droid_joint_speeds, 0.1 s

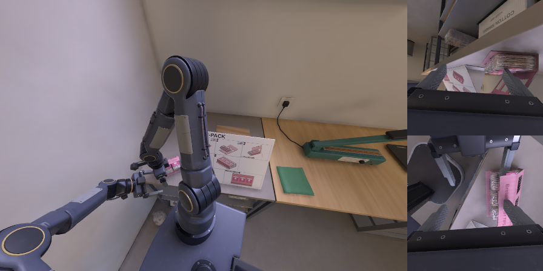R joints 27 17 15 137 -52 32 -12, 291 -268 117, 0 -1 -100, 71 -71 1, 110. L joints -25 84 10 73 35 52 51, 329 -242 45, -57 -60 -56, 71 -70 3, 110. Torso joints 567. Base. Head -70 51. Camera -2 -73 776, 22 -59 -77, -94 -35 0

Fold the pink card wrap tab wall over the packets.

[-0.24, 0.23, -0.22, 0.14, -0.54, -0.22, 0.64, 0.00, 0.00, 0.00, 0.00, 0.00, 0.00, 0.00, 0.00, 0.00, 0.000, 0.000, 0.000, 0.00, 0.00, 0.00]
